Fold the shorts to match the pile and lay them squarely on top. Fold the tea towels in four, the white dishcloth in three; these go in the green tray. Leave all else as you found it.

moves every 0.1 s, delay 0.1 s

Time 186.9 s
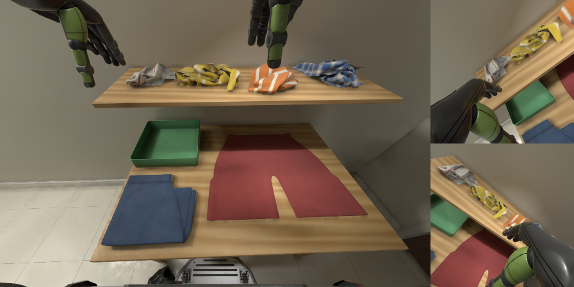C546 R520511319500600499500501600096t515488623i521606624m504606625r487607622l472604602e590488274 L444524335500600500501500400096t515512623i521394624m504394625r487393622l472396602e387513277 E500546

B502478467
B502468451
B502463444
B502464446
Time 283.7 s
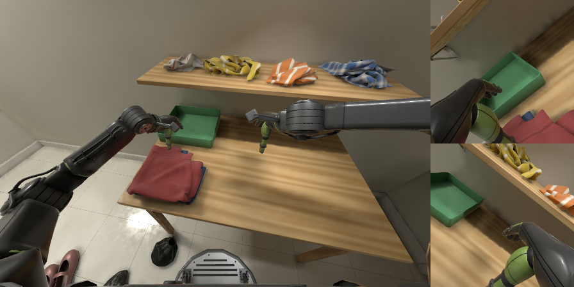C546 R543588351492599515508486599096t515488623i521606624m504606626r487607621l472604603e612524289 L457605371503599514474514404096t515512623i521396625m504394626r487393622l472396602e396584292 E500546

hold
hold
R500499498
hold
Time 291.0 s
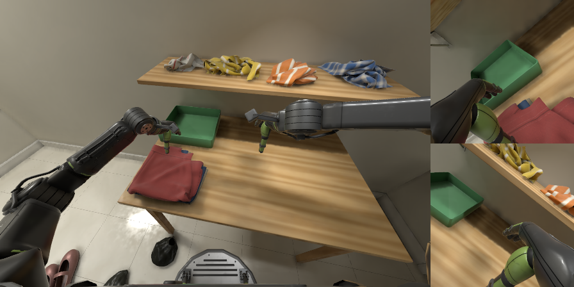C546 R543588351492599514508486599096t515488623i521606624m504606626r487607621l472604603e612524289 L452615369500600499478499403096t515512623i521396625m504394626r487393622l472396602e397585291 E500546

L493524498489497503500
L494524499490498502500
L495523500493499501500
L495522500497499501500
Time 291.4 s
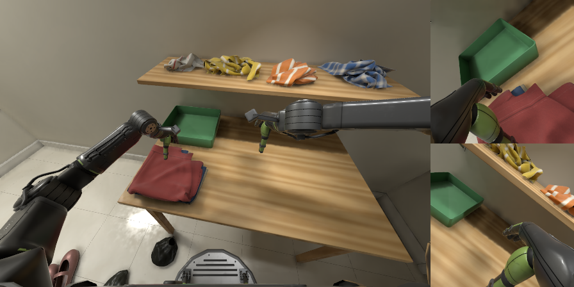C546 R543589351492599514508486599096t515488623i521606624m504606626r487607621l472604603e612524288 L449624368497599484481484403096t515512623i521396625m504394626r487393622l472396602e399586293 E500546

L496519500
L498517499
L499510499
hold
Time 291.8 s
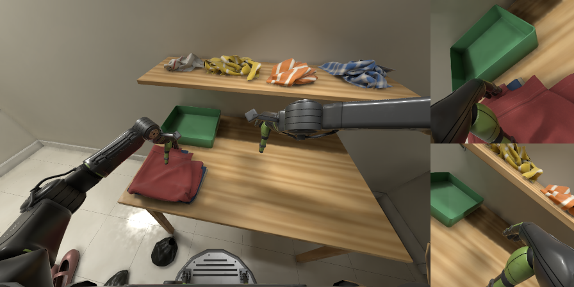C546 R543588351492599514508486599096t515488623i521606624m504606626r487607621l472604603e612524288 L448634368497598481482481404096t515512623i521396625m504394625r487393622l472396602e400589292 E500546

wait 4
Lm500498499
hold
hold
L500500499m500498500
hold
L500500499
hold
hold
hold
Lm500498501
hold
hold
hold
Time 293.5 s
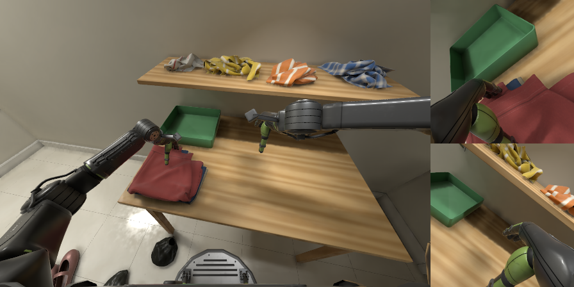C546 R543589351492599514508486599096t515488623i521606624m504606626r487607621l472604603e612524289 L448634369497598482482481403096t515512623i521396625m504394626r487393622l472396602e400589292 E500546

hold
L500500499m500497499
hold
hold
hold
hold
hold
hold
hold
hold
hold
hold
Lm500499500
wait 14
Lm500499500
Lm500500501
hold
hold
hold
L501500498m500500499
L503500498
L505500498
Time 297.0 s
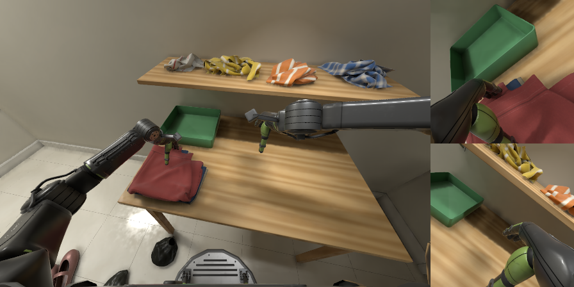C546 R543589351492599514508486599096t515488623i521606624m504606626r487607621l472604603e612524289 L448634368496598482482481403096t515512623i521396625m503393625r487393622l472396602e400589292 E500546

L506500498m501500500
L505500498
L505499497
L505500497i500498499
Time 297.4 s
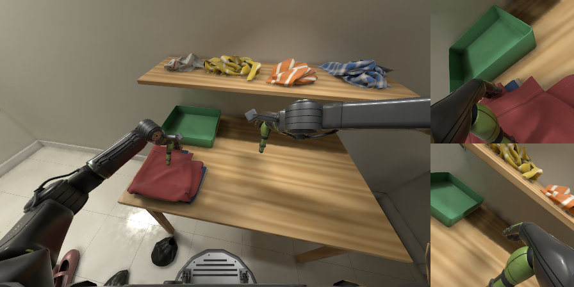C546 R543589351492599514508486599096t515488623i521606624m504606626r487607621l472604603e612524289 L450634368496598482483481403096t515512623i521396625m503393625r487393622l472396602e401590292 E500546

L505500498
L505500498m502500501
L505500498i500496499
L505500498i500495498
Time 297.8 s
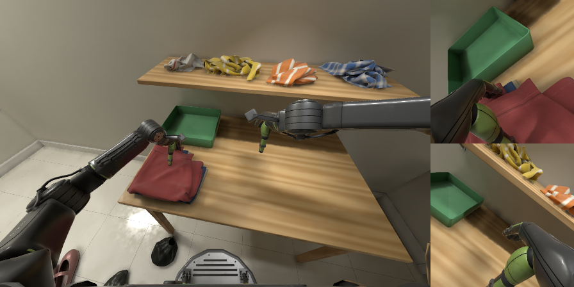C546 R543588351492599514508486599096t515488623i521606624m504606626r487607621l472604603e612524289 L452634368496598482483481403096t515512623i521397625m503393625r487393622l472396602e402590293 E500546

L505500498i501495498
L506500498
L506500498i500500501m502501500
L504500498
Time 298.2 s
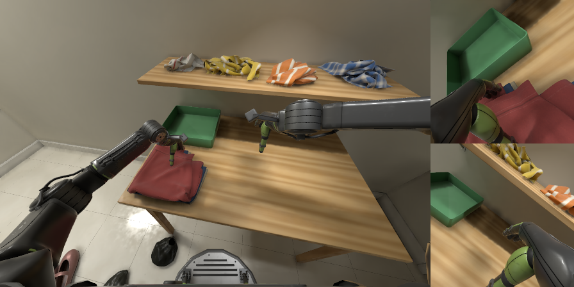C546 R543588351492599514508486599096t515488623i521606624m504606626r487607621l472604603e612524289 L454634367496598482483482403096t515512623i521392623m504393625r487393622l472396602e403591293 E500546

hold
hold
hold
L501500498
L503500498
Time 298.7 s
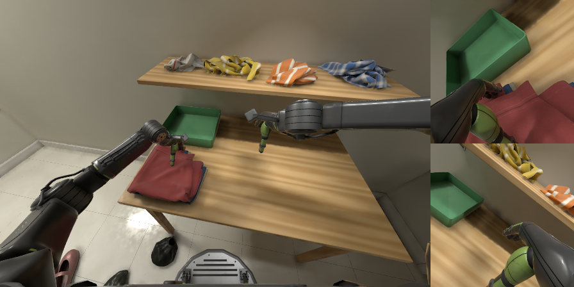C546 R543589351492599514508486599096t515488623i521606624m504606626r487607621l472604603e612524289 L454634367496598482483481403096t515512623i521395624m504394625r487393622l472396602e403591293 E500546

L504500497m502500500
L505501497
L505501497
L505500497
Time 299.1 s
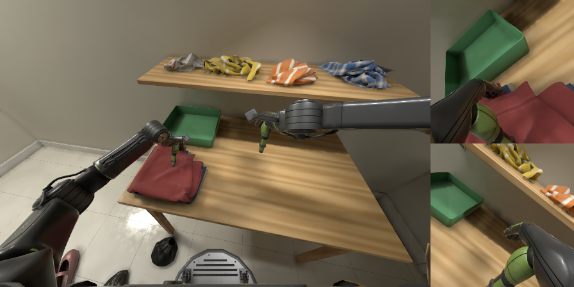C546 R543588351492599514508486599096t515488623i521606624m504606626r487607621l472604603e612524289 L456634366496598482483482403096t515512623i521395624m504394625r487393622l472396602e404591294 E500546

L505500497
L505501497i500498499
L505501498
L505500497
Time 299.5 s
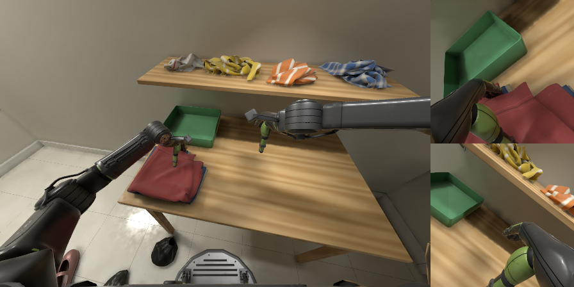C546 R543588351492599514508486599096t515488623i521606624m504606626r487607621l472604603e612524289 L458634366496598482483482403096t515512623i521396625m504394625r487393622l472396602e405592294 E500546

L506500497i500498499
L506501497
hold
L502501498
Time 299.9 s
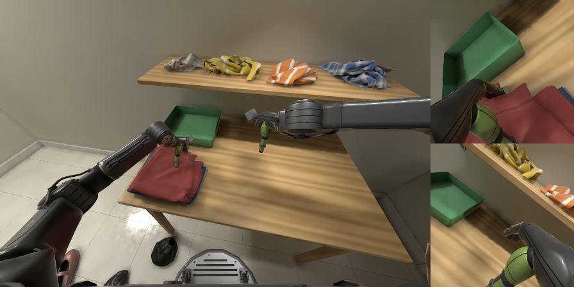C546 R543589351492599514508486599096t515488623i521606624m504606626r487607621l472604603e612524289 L460634365496598482483482403096t515512623i521398625m504394625r487393622l472396602e405592294 E500546

Lm501500501
hold
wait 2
L499492499
L498483499
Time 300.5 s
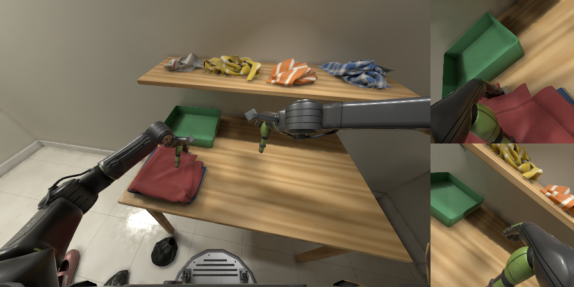C546 R543589351492599514508486599096t515488623i521606624m504606626r487607621l472604603e612524289 L460633365496598482483481403096t515512623i521398625m504393626r487393622l472396602e406592295 E500546

L495483500
L492488500
L486493499m499500500
L480497498m499500499
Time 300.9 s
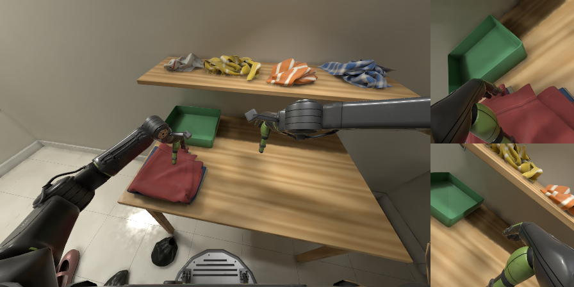C546 R543589351492599514508486599096t515488623i521606624m504606626r487607621l472604603e612524288 L456628365497598481482481403096t515512623i521398625m505394626r487393622l472396602e403589294 E500546

L473499498
L469498498
L468498498
L472499498
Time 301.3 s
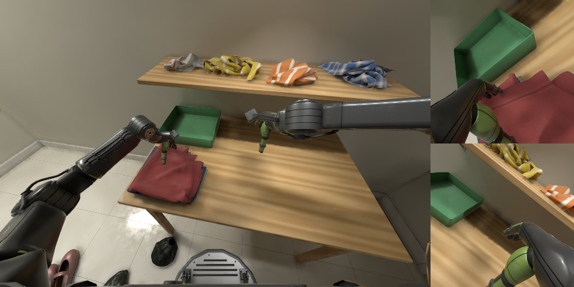C546 R543588351492599514508486599096t515488623i521606624m504606626r487607621l472604603e612524288 L444628365497598481482481403096t515512623i521398625m504394625r487393622l472396602e396587289 E500546

L476499499
L481500500
L486506501
L490511501
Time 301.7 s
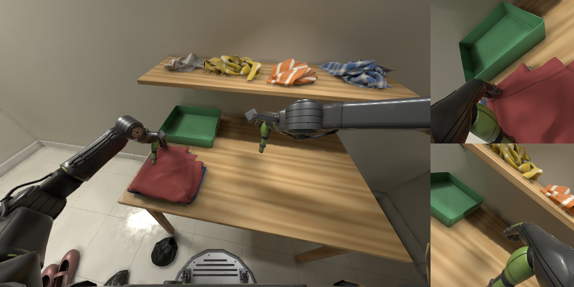C546 R543588351492599514508486599096t515488623i521606624m504606626r487607621l472604603e612524289 L435629365497598481482481404096t515512623i521398625m504394625r487393622l472396602e392586286 E500546

L495508500
hold
L500499499
hold
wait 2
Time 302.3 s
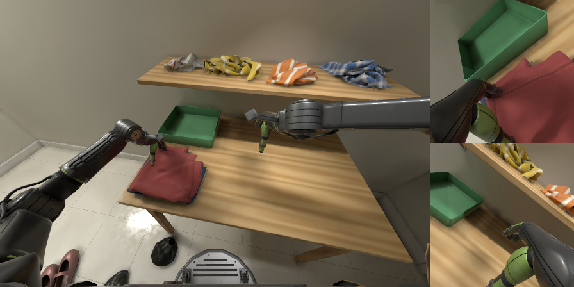C546 R543588351492599514508486599096t515488623i521606624m504606626r487607621l472604603e612524289 L433632365497598481482481404096t515512623i521398625m504394625r487393622l472396602e392587285 E500546

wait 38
Rt511507502i501504498m500502500
Rt542533499i502515493m500511498r500505499l499502499
Rt559563483i504529482m500530490r499515494l497503498
Rt545585463i505528480m501540481r497527485l492511492
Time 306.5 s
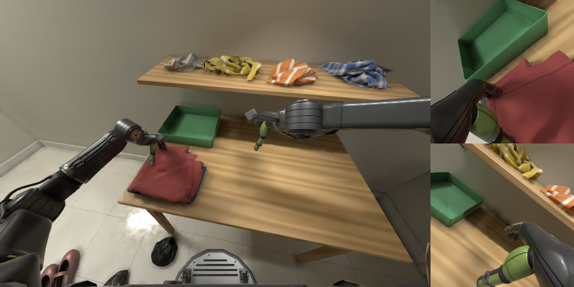C546 R543588351492599514508486599089t556516622i523622616m504619623r487613620l471605602e612524289 L433632365497598481482481404096t515512623i521397625m504394625r487393622l472396602e392587285 E500546

Rt502586452i504519484m501529484r496529480l490516486
Rt481559464m501514489r497518487l491517484
Rt485525483i501506494m500507493r498508493l495508492
Rt493505497i498499501m500501499r499503498
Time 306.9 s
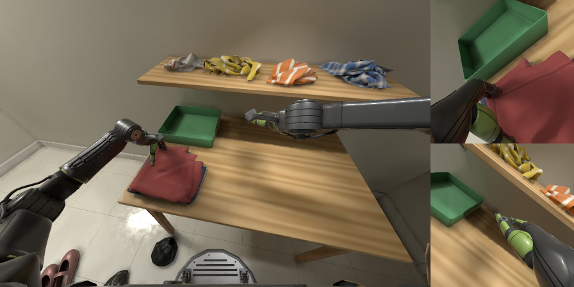C546 R543588351492599514508486599028t561601575i527640602m505649606r483641602l461621588e612524289 L433632365497598481482481404096t515512623i521397625m504394625r487393622l472396602e392587285 E500546

Rt498489509i492470520m499473517r500486510l499497503
Rt490476514i490436528m499419514r503441519l504466517
Rt479462511i494424519m501400476r506406492l513430504
Rt467456498i498440504m503427454r507419458l516425473
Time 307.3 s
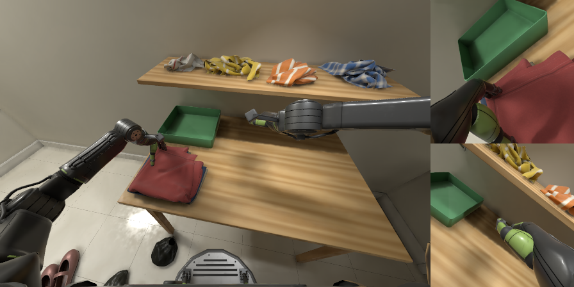C546 R543589351492599514508486599000t549579589i517583629m504571618r489582619l468585605e612524289 L433632365497598481482481404096t515512623i521397625m504394625r487393622l472396602e392587285 E500546

Rt474466494i500469497r501458448l509454457
Rt484480494i500490498r500490473l505486469
Rt493495495m500499494r501499493l503500487
Rt496497497i501495499m500500496r501500496l501500495
